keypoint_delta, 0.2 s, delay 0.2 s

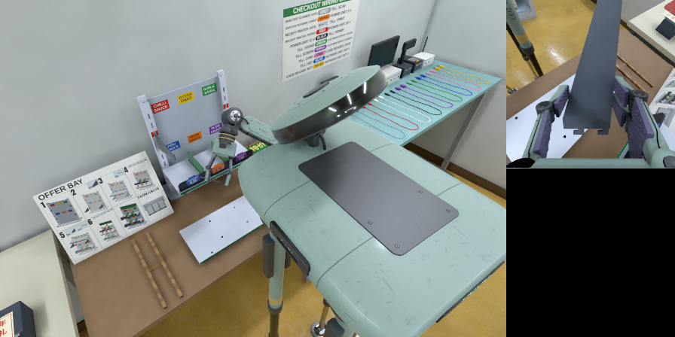R -170 738 776, -25 66 -71, -97 -20 15, 62. Base. Camera 983, -3 66 75, 100 5 0

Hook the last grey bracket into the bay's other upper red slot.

R569478603421484499468430489 B500500500
